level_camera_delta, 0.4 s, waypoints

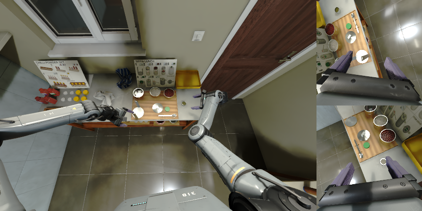R 291 788 347, -61 78 17, 25 -2 97, 94. L -212 725 196, 39 91 10, -45 28 -85, 94. Base. Camera 1049, 0 93 38, 100 0 0

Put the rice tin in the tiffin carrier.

R500500500 L500500500 B533462622
